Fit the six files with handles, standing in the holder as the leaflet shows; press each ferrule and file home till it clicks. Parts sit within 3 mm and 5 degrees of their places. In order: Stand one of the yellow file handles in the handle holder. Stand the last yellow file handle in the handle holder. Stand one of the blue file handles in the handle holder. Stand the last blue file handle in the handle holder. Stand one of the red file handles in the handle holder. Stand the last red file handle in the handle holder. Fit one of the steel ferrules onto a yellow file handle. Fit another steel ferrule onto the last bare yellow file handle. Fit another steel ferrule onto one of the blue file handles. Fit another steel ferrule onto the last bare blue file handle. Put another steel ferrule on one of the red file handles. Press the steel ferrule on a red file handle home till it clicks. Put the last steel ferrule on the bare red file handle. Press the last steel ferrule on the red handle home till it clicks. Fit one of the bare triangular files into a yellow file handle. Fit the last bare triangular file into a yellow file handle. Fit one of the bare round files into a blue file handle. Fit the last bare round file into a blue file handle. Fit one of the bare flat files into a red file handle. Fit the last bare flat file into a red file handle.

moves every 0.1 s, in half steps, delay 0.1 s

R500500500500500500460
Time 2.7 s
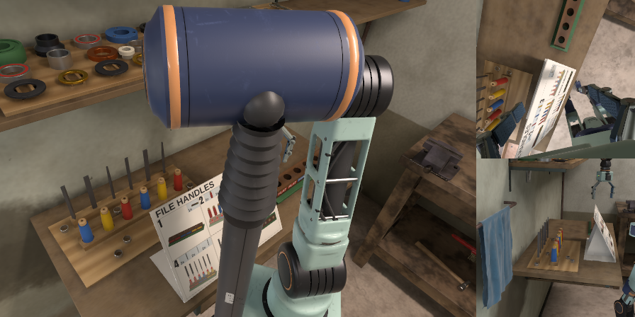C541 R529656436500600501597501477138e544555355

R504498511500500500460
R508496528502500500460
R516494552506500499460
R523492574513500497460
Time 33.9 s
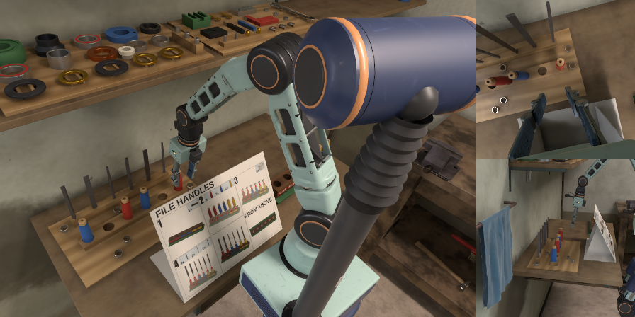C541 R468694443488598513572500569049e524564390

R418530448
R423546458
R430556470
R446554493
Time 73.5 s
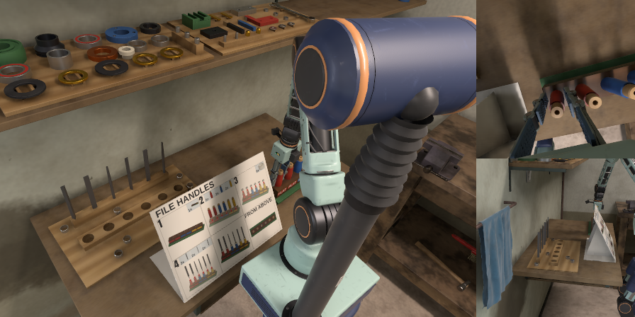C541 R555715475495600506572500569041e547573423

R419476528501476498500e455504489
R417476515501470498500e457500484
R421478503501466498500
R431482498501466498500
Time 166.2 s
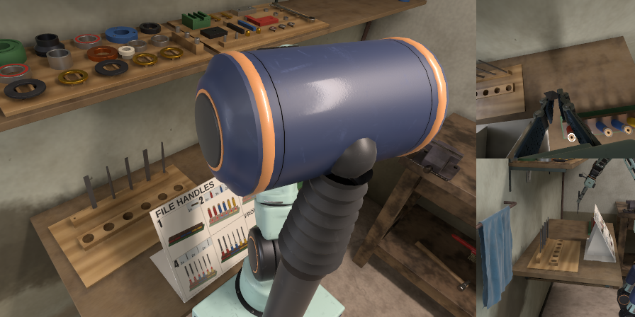C541 R533668497468590529567500574012e526571398

R587492557
R589494556
R591496556
R586502554
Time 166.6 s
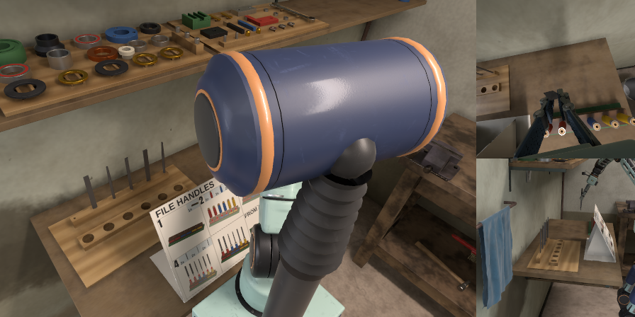C541 R553667509468590529567500574012e536582411

R581510550503500499500
R560522537
R536528522
R513516510
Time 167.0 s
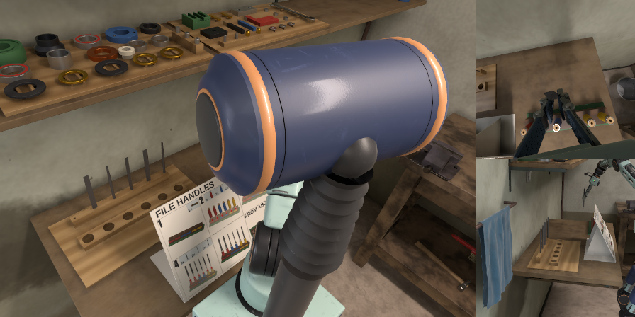C541 R568670518468590529567500574012e549597420

hold
R498498499500500500500
hold
R500500500
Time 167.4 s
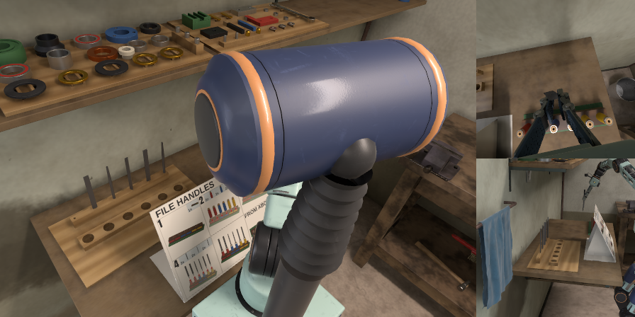C541 R569672519468590530567499574012e551599421

B500499500
B498496498
B496489495
B493482491
B490476488
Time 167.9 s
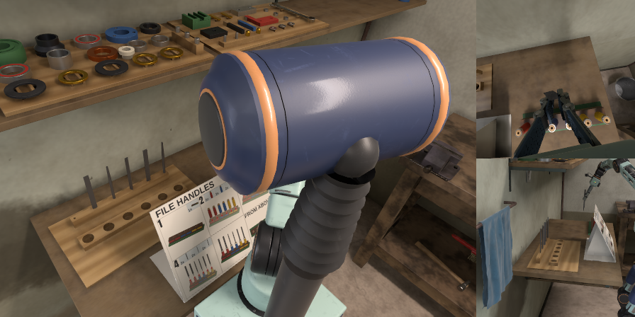C541 R572672520468590530568499574012e554599422

R502500501499498502500 B487471486
B486469485
B487469485
B488470485
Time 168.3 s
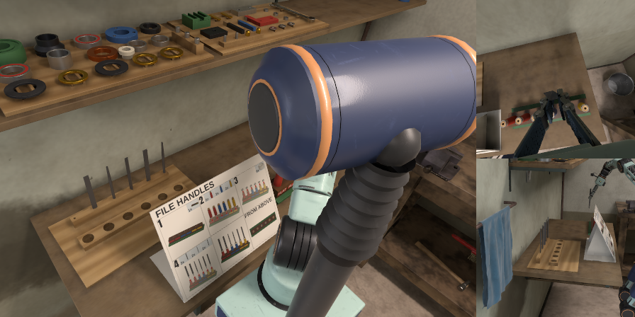C541 R593672522469590531570500571012e570600425

B489473487
B490477489
B493484493
B497492496
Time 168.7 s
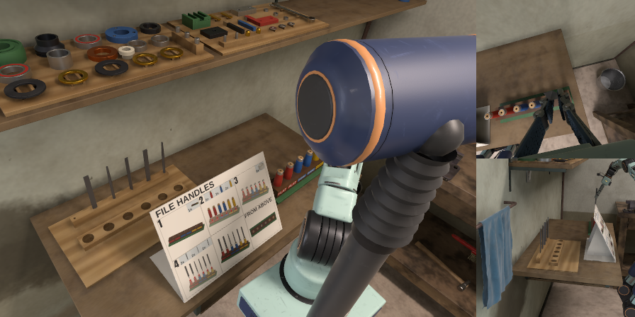C541 R613672524469590532573500569012e586600428

hold
hold
hold
hold
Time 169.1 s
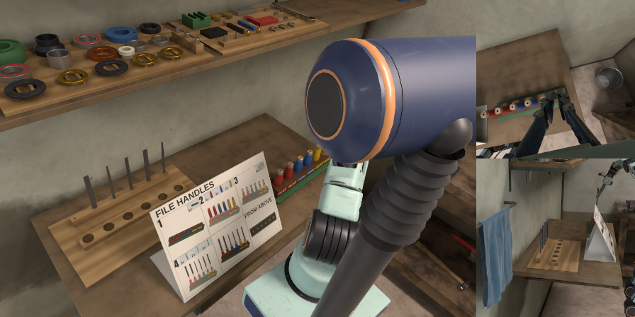C541 R616672524470590532573500568012e589600429

hold
hold
R497506503
R494512506
R494516505
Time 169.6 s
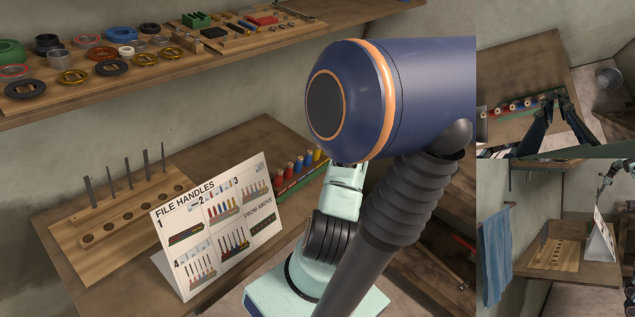C541 R616672524470590532573500568012e589601429

R497516501
R500516500
R500516500
R500520500
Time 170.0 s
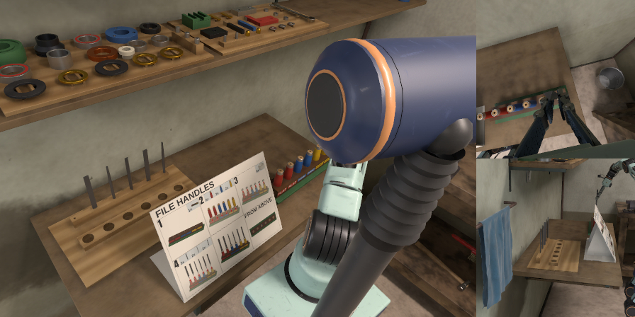C541 R615676525470590532573500568012e589602429

R500524500
R500528500
R500528500
R500524500
